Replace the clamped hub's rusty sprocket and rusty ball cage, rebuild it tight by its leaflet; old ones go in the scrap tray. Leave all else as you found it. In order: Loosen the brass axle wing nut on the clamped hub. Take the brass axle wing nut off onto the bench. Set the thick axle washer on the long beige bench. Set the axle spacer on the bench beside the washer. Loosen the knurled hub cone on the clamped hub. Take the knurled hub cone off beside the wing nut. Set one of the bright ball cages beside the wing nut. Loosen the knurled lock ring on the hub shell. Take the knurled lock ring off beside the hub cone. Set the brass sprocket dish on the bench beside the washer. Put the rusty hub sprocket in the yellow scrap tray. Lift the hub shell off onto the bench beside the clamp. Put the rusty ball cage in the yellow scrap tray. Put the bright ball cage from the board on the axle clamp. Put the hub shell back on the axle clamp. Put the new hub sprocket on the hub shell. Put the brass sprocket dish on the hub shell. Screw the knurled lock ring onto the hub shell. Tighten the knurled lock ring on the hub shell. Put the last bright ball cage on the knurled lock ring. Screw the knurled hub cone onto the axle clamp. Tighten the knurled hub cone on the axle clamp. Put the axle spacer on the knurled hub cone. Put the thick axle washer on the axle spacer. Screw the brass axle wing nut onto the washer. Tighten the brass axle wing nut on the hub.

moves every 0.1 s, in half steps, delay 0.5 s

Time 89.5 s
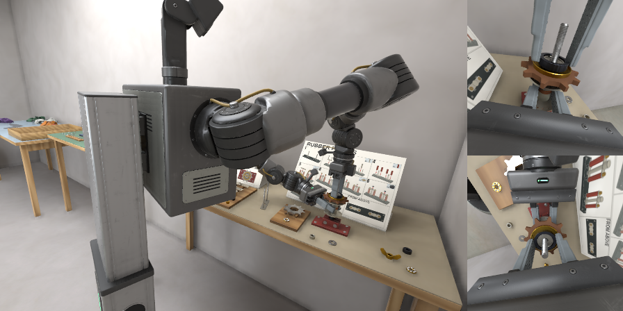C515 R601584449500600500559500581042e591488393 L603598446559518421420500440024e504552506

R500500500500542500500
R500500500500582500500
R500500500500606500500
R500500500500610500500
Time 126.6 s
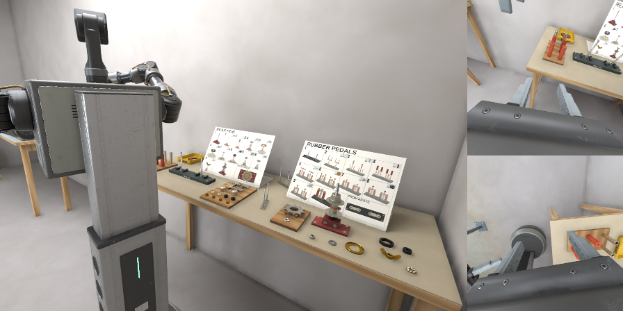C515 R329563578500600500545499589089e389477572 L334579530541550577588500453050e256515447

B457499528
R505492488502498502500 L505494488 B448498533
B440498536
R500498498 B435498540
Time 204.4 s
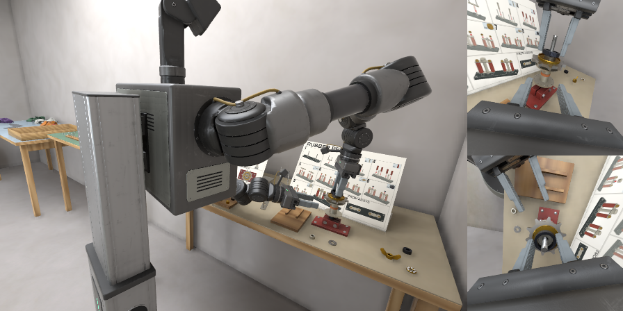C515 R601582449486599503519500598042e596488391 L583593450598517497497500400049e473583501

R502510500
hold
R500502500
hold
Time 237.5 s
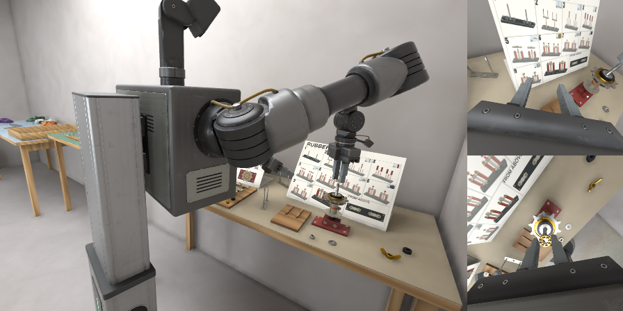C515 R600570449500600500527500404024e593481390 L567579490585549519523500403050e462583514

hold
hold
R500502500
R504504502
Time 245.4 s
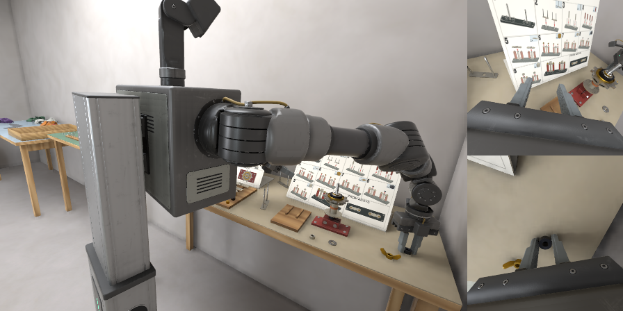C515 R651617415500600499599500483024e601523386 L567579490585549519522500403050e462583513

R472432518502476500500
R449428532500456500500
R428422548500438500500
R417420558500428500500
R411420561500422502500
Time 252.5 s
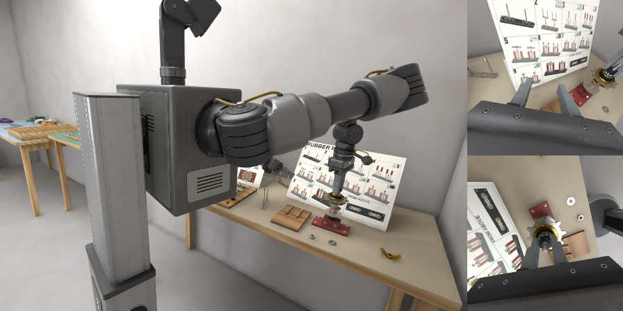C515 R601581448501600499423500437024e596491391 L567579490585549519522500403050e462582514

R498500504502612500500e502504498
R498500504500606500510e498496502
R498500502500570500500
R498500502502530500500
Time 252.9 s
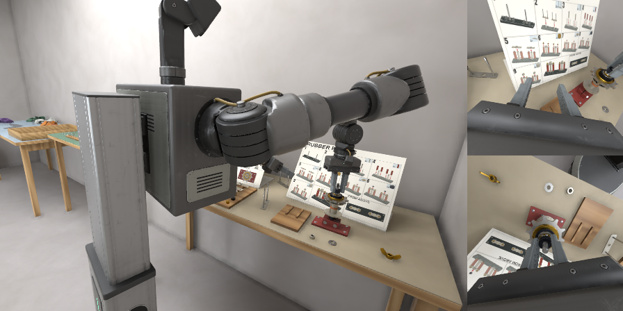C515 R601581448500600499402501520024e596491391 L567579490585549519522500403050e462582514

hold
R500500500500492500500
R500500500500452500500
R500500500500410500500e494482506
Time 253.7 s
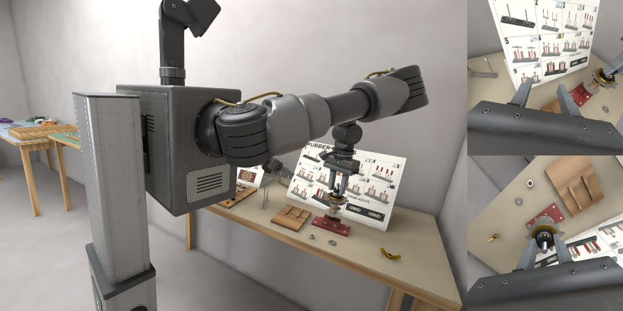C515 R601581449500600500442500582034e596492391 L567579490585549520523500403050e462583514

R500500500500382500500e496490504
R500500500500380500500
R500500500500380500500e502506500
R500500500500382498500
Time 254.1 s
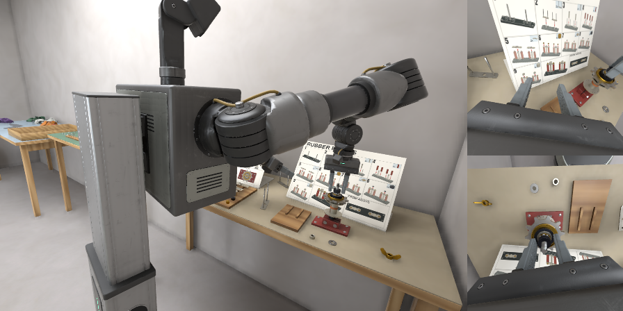C515 R601581449500600500402500518034e595487392 L567579490585549519522500403050e462582514

R500500500500380500500e500502500
R500498500500382500500
R500498500500380500500e500500500
R500498500500380498500e502504500
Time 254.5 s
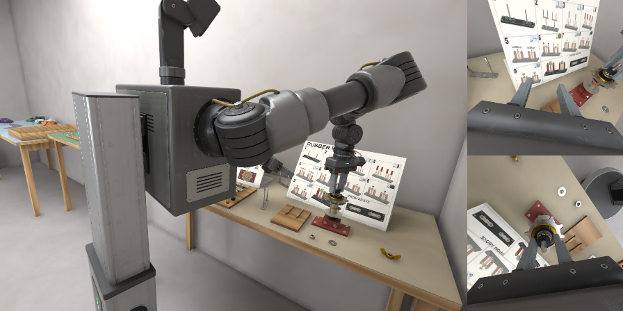C515 R601581449500600500420500440034e594486392 L567579490585549519522500403050e462582514

R500500500500380500500
R500500500500382500500e500500500
R500500500500380500500
R498500500500380500500e502504498
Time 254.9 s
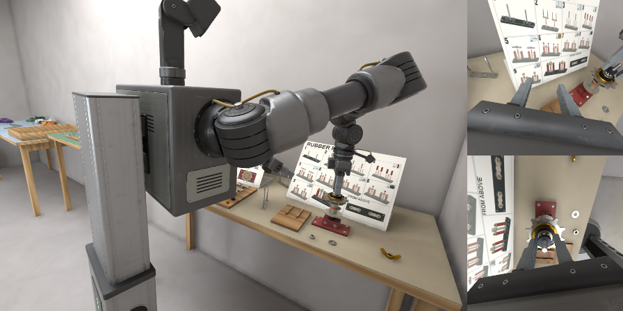C515 R601581449500600500490500401034e594485392 L567579490585549520523500403050e462583514

R500500500500380500500
R500500500500382500500e502504498
R500500500500380500500
R500500500500380500500e502504498
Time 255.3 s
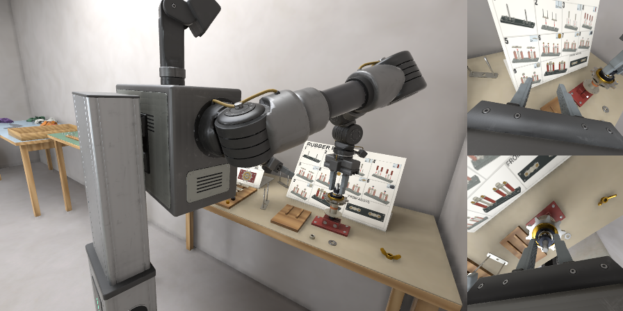C515 R601581449500600500559500419034e594485393 L567579490585549519522500403050e462582514

R500498500500380500500
R500500500500388500500e502504496
R498500500500426500500
R500500498500470500500
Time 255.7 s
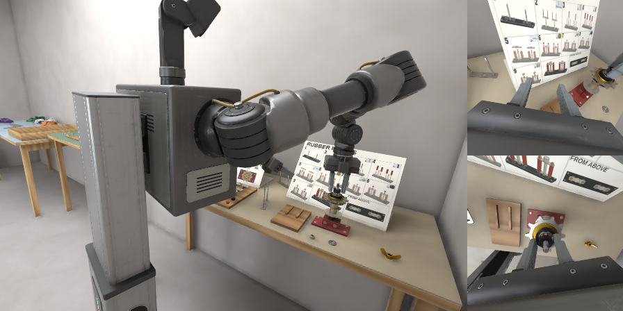C515 R601581449500600500600500499034e594486393 L567579490585549519522500403050e462582514

hold
R500500500500500500479
hold
hold
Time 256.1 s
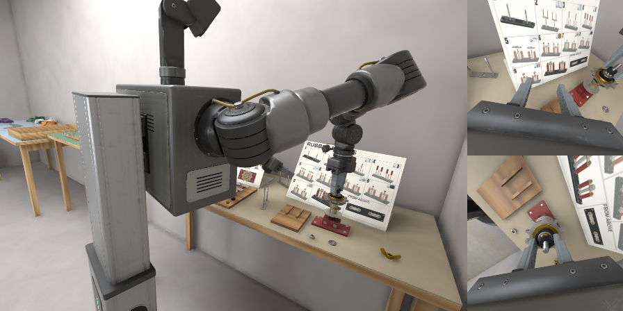C515 R601581449500600500576500565034e594485393 L567579490585549519522500403050e462582514

hold
hold
hold
hold
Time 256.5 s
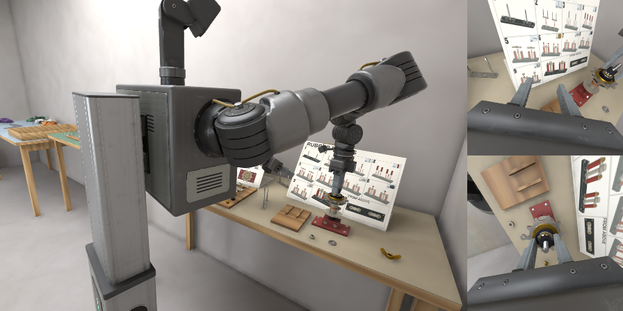C515 R601581449500600500566500575034e594486392 L567579490585549519523500403050e462583514

hold
R498500498500546500500
R498500498500592500500
R498500498500618500500
R498500498500620500500
R496500498500622500500
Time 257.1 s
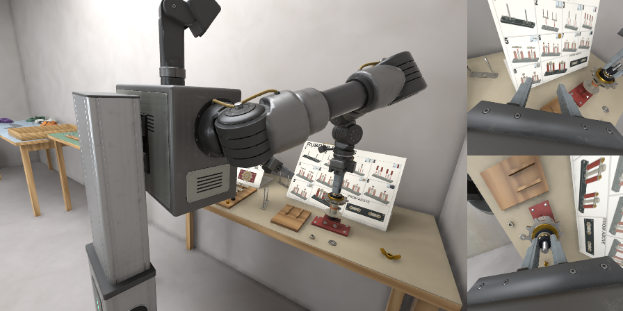C515 R601581449500600500567500575022e594486392 L567579490585549519523500403050e462583514

R496500498500622500500e504512498
R496500498500622500500e502504498
R496500498500622500500e500500500
R494500498500622500500e500500498
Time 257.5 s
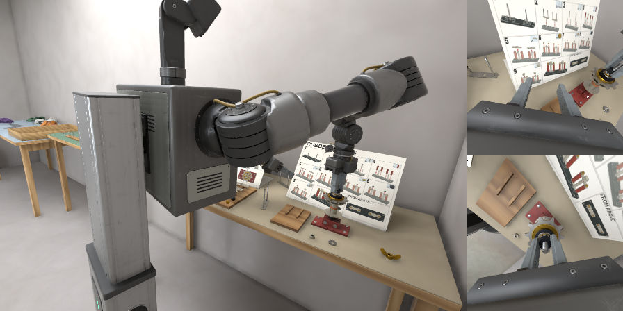C515 R601581449501600500594499534022e595489392 L567579490585549519523500403050e462583514

R494500498500620500500e500500498
R494500498500618500500e500498500
R494500500500622500500
R494500500502622500500e500500500
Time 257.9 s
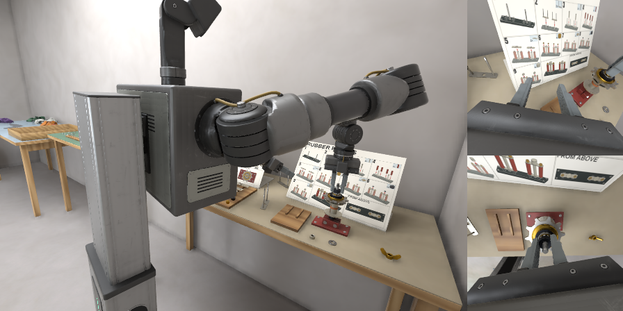C515 R601581449501600500588499453022e596491391 L567579490585549519522500403050e462582514

R494500500502622500500
R494500500502618500500e498494500
R494500502502620502500e500498500
R494500502502620502500e500500500
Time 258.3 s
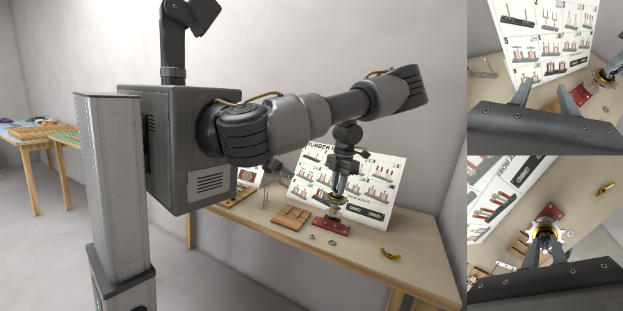C515 R601581449501600500525500403022e596491391 L567579490585549519522500403050e462582514

R494500502502622500500e500500500
R494500502502620500500
R496500502502620500500e500498500
R496500502502620500500
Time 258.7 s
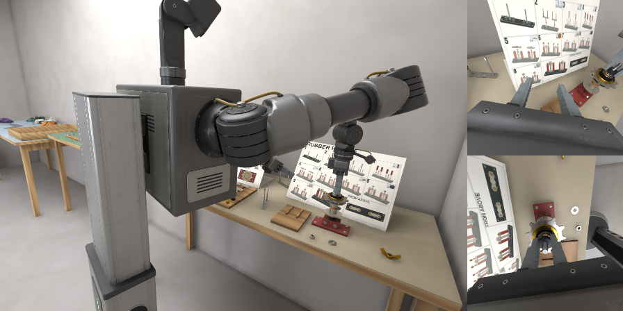C515 R601581448501600500437500422022e596491391 L567579490585549519522500403050e462582514

R496500502502622500500e500500500
R496500502502620500500e500500500
R498500502500610500511
R498500502500572500500
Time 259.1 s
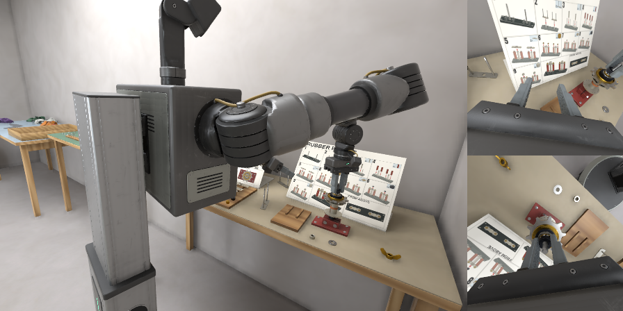C515 R601581448501600500401501484022e596491391 L567579490585549519522500403050e462582514

R498500502502530500500
R500498500
R500498498500492500500
R500498500500454500500
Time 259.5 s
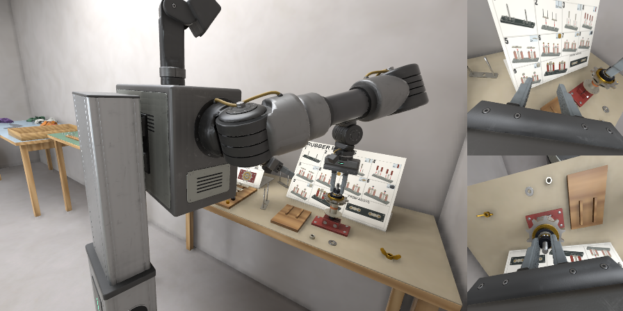C515 R601581448501600500429501570022e596492391 L567579490585549519522500403050e462582514

R500500500500412500500e494482504
R500500500500386500500
R500500500500380500500e489474507
R500500500500380500500
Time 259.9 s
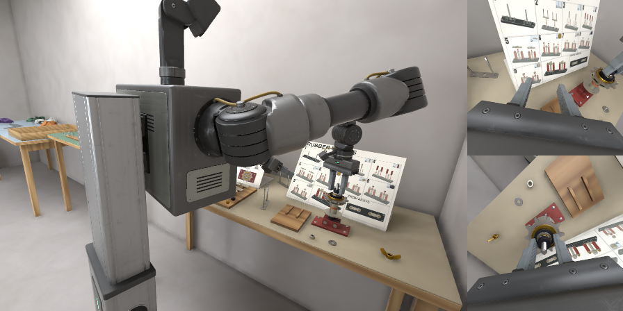C515 R600581449500600500446500584033e597493391 L567579490585549519523500403050e462582514

R498500500500380500500
R500498500500380500500
R500498500500380500500e496490504
R500500500500382500500e500500500
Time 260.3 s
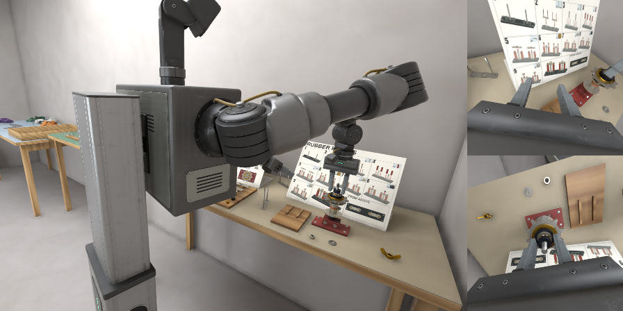C515 R601581449500600500408500538033e595489391 L567579490585549519523500403050e462583514

R500500500500380500500
R500500500500380500500e502504500
R500498500500382500500
R500500500500382500500e500500500
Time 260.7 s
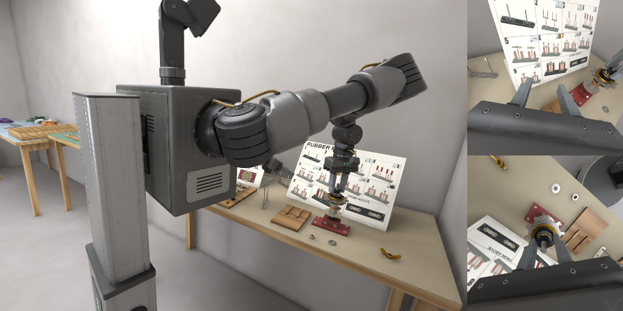C515 R601581449500600500406500467033e594486392 L567579490585549520523500403050e462583514

R500500500500382500500e500502498
R500500500500380500500
R500500500500382500500e502504498
R500498500500380500500
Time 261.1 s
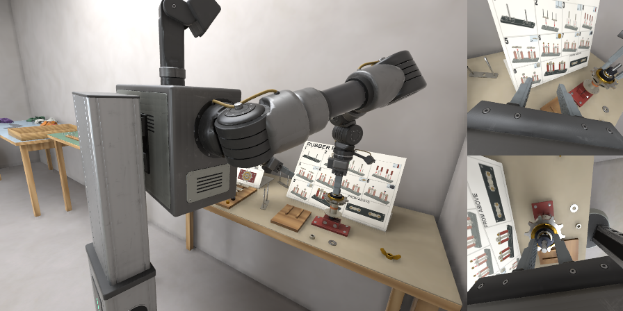C515 R601581449500600500461500408033e594486393 L567579490585549519522500403050e462582514

R500500500500380500500e502504496
R500500500500382500500
R498500500500382500500e502504496
R500498500500380500500
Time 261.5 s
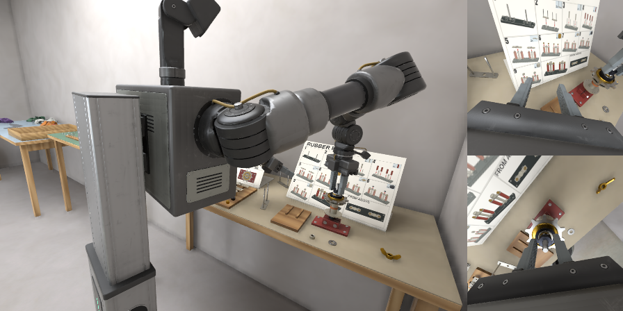C515 R601581449500600500550500414033e594486393 L567579490585549520523500403050e462583514

R500500500500378500500e502502498
R500500500500380500500
R498500500500390500500e500498498
R498500500500426500500
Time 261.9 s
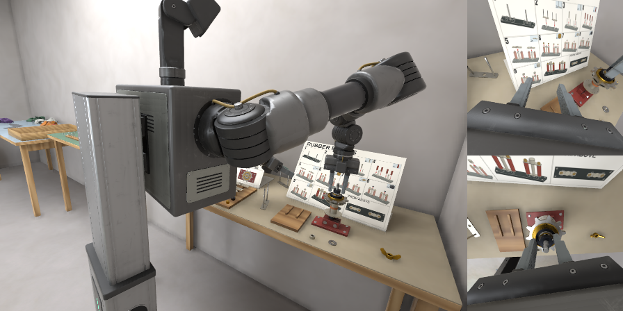C515 R601581449500600500598500478033e594486393 L567579490585549520523500403050e462583513

R500500500
R500500500500494500500
R500500500500500500480
hold
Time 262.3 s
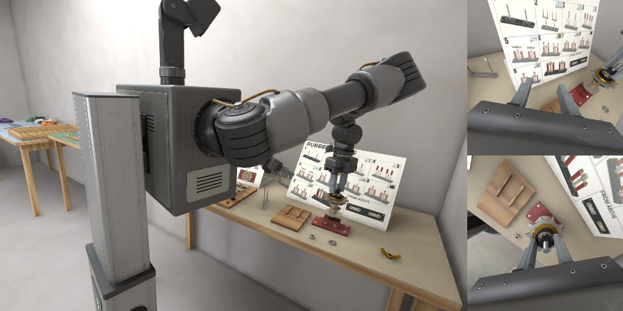C515 R601581449500600500587500549033e594485393 L567579490585549519522500403050e462582514

hold
hold
hold
hold
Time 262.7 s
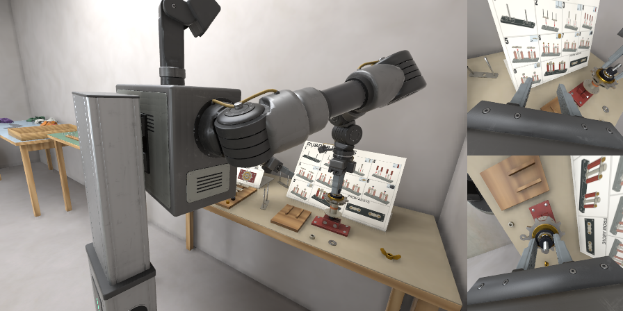C515 R601581449500600500566500575033e593485393 L567579490585549519522500403050e462582514

R498498498500546500500
R498500498500592500500
R498500498500618502500
R498500498500620500500
R498500498500620500500
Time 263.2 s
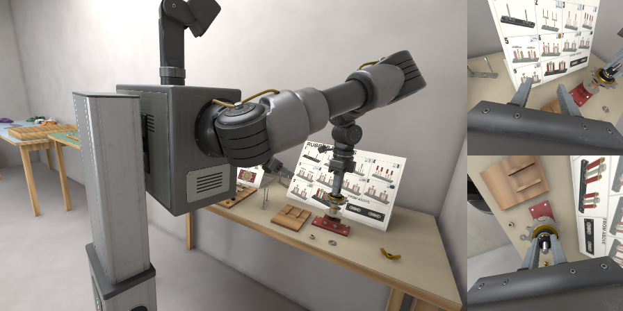C515 R601581449501600500567499574022e594485393 L567579490585549519523500403050e462582514

R496500498500620500500e506518494
R496500498500620500500e502504496
R494500498500620500500
R494500498500620500500e500498498
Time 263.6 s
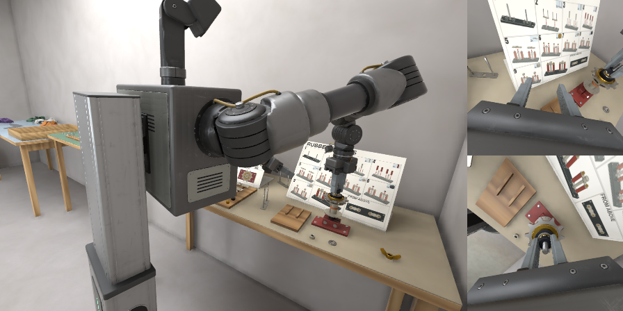C515 R601581449500600500597500523022e595489392 L567579490585549519523500403050e462582514

R494498498502620500500
R494500498500620500500e498494500
R492500497500620502500e500498498
R492500499500620502500e502504498
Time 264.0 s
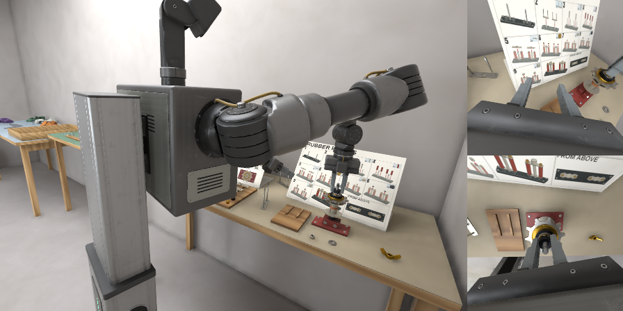C515 R601581449501600500583499444022e596492391 L567579490585549519522500403050e462582514

R492500499502620502500e500500500
R492500501502620502500e500500498
R492500501502620500500e500500500
R494498502502620500500e502504498
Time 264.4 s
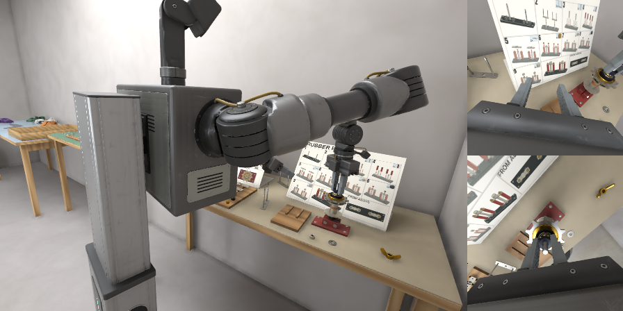C515 R601581449501600500516500401022e596491391 L567579490585549519522500403050e462582514

R494500502502620500500e502504498
R494500502502620500500e500500500
R496500504502620500500
R496498504502622500500e500500500
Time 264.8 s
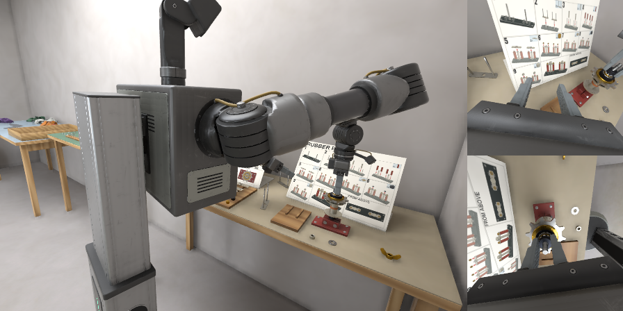C515 R601581448501600500446500416022e596491391 L567579490585549519522500403050e462583514

R496498504502620500500e500500500
R498498504502620500500
R498498504502612500511
R498498502502574500500
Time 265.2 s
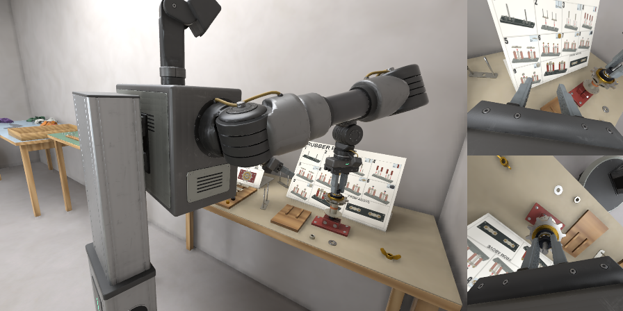C515 R601581448501600500400501493022e596492391 L567579490585549519522500403050e462582514

hold
hold
R500500500500492500500e498492502
R500500500500454500500e496486504
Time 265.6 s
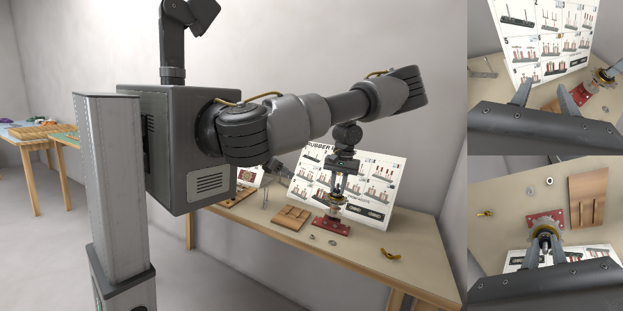C515 R601581448500600499428500569022e597494391 L567579490585549520523500403050e462582514

R500500502500414500500
R500500500500388500500
R500500500500382500500e492478505
R500500500500382500500
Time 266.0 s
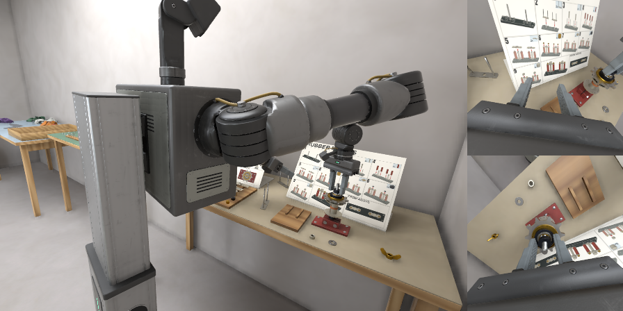C515 R600581449500600500445500583033e597495390 L567579490585549519523500403050e462582514

R500500500500384500500
R498498500500384500500e492478505
R498500500500384500500
R500498500500382500500e496490504
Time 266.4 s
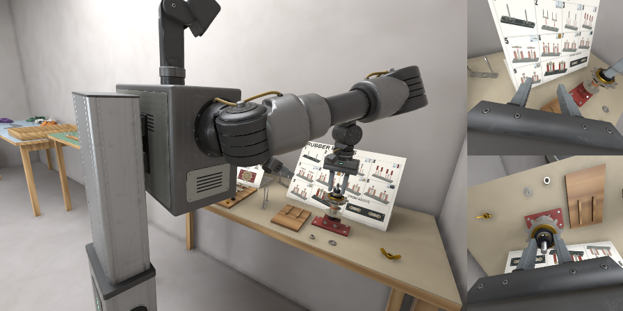C515 R601581449500600500412500547033e596492391 L567579490585549519523500403050e462582514

R500500500500382500500
R500500500500382500500e500500498
R500500500500382500500
R500500500500384500500e500500498
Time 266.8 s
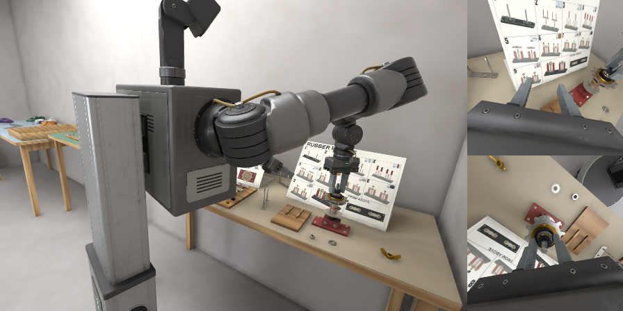C515 R601581449500600500405500468033e595488392 L567579490585549519522500403050e462583514

R500498500500384500500e500500498
R500500500500384500500e502504496
R500500500500384500500
R500500500500382500500e500498500
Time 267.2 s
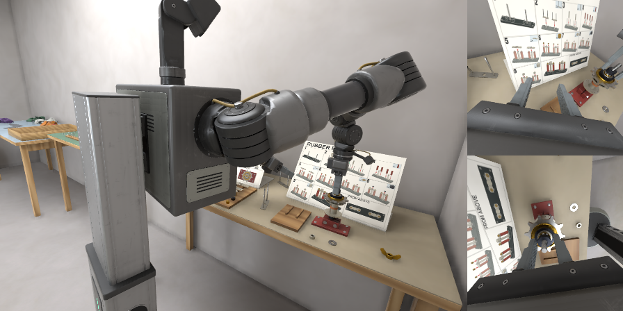C515 R600581449500600500458500409033e594486393 L567579490585549519522500403050e462582514

R500498500500382500500e502502498
R500500500500382500500
R500500500500382500500e502504498
R500500500500382500500
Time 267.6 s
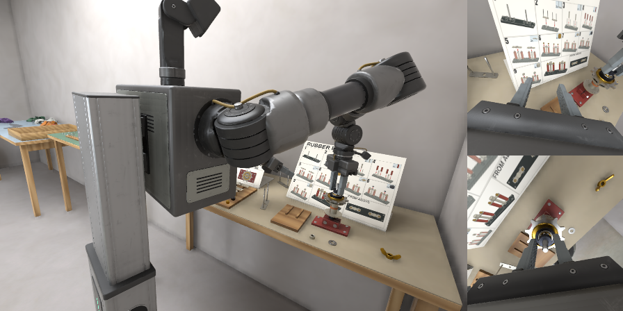C515 R601581449500600500547500411033e594486393 L567579490585549519523500403050e462583513

R500500500500384500500e502504496
R498500498500382500500
R498500500500390500500e502504496
R500498500500428500500
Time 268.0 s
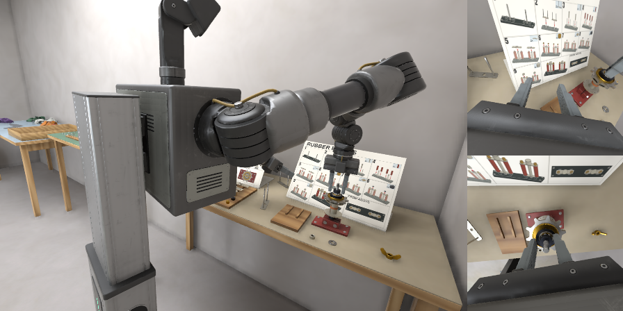C515 R601581449500600500596500473033e594486393 L567579490585549519522500403050e462582514

hold
R500500500500494500500
R500500500500500500480
hold
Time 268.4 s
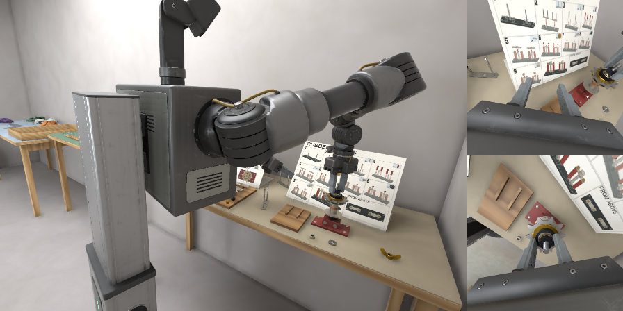C515 R601581449500600500586500552033e594486392 L567579490585549519522500403050e462582514

hold
hold
hold
hold
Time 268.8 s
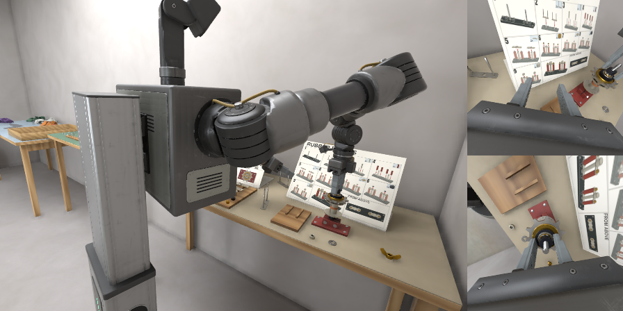C515 R601581449500600500572500569033e594486392 L567579490585549519523500403050e462583514

R498500498500542500500
R498500498500586500500
R498500498500610500500
R498500498500610500500
R496500498500612500500
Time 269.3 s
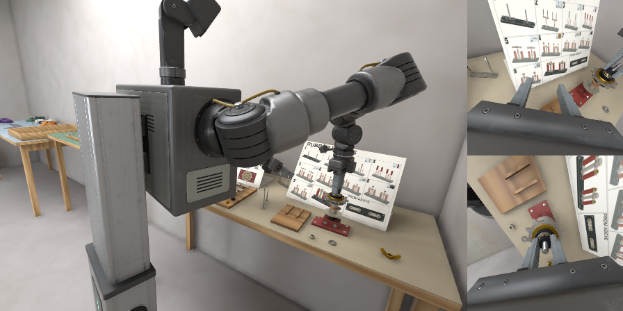C515 R601581449501600500572499569022e594486392 L567579490585549519523500403050e462582514

R496500498500612500500e504512496
R496500498500614500500e502504498
R496500498500612500500
R494500498500612500500e500498498
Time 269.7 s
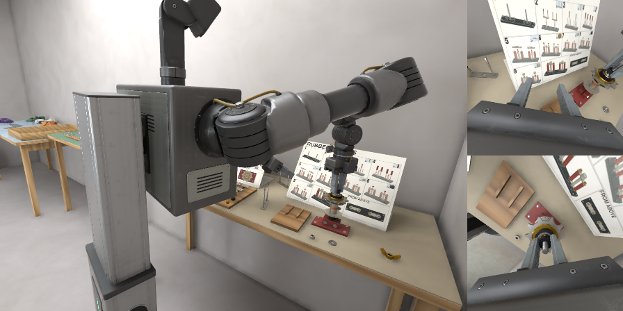C515 R601581449501600500595499530022e595489392 L567579490585549519523500403050e462583514

R494500498500612500500
R494500498500612500500e498496500
R494500500500614500500e500500498
R494500500500612500500
